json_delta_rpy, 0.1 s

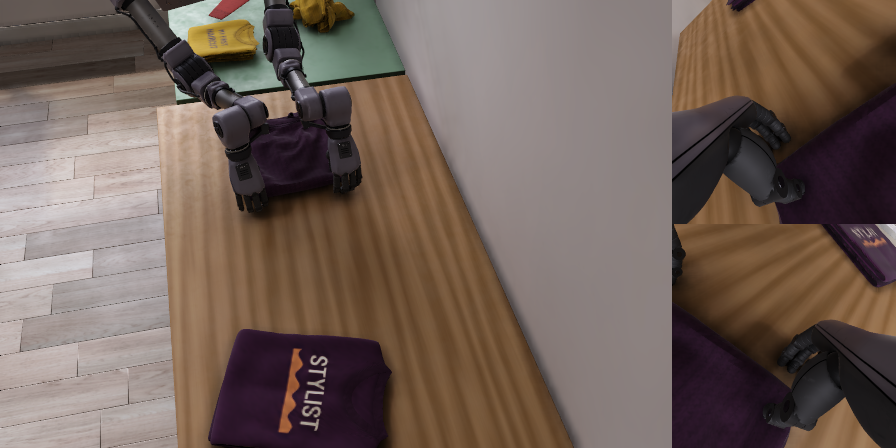R 631 -100 27, -29 14 -95, 94 -13 -30, 50, tips 15 14 124, 23 79 126, 5 79 126, -14 80 122, -35 80 109. L 677 108 25, -26 6 -96, -94 21 27, 49, tips 15 -15 124, 23 -79 125, 5 -79 125, -14 -79 121, -35 -80 110. Base. Camera 1863 -522 1370, -58 31 -75, 47 88 0

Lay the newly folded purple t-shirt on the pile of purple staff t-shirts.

{"right": {"position": {"x": 0.2, "y": -0.2, "z": -1.2}}, "left": {"position": {"x": 0.1, "y": 0.0, "z": -1.0}, "grip": 0.52}}
